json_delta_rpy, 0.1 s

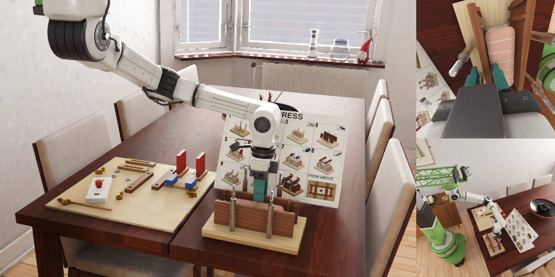R 722 -265 101, 0 0 -100, -96 -28 0, 34. Base. Camera -343 -820 694, 77 54 -33, 58 -82 2

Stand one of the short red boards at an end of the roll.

{"arm": {"position": {"x": -0.2, "y": -0.4, "z": 5.3}}}
